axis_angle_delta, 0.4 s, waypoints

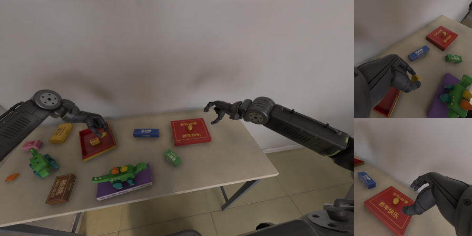R 513 -251 188, 21 42 -88, 95 12 29, 53, tips 12 6 105, 20 72 106, 6 72 105, -8 34 55, -18 33 50. L 535 210 165, -56 -36 -75, -80 46 38, 8, tips 13 -25 104, 13 -54 105, 6 -38 53, -9 -36 48, -19 -35 43. Base. Camera 134 -18 586, 70 -15 -70, -21 -98 0

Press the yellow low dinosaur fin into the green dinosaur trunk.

right position: 0.0 0.0 0.0; gripper: 5.3; thumb: 0.0 0.0 0.0; index: 0.0 0.0 0.0; middle: 0.0 0.0 0.0; ring: 0.0 0.0 0.0; little: 0.0 0.0 -0.1
left position: 0.6 9.2 -0.5; rotation: -0.34 0.22 0.91 39.1; gripper: 0.0; thumb: 0.1 -0.8 -0.2; index: 0.1 0.8 -0.2; middle: 0.0 0.0 0.0; ring: 0.0 0.0 0.0; little: 0.0 0.0 0.0
base: 0.0 0.0 0.0
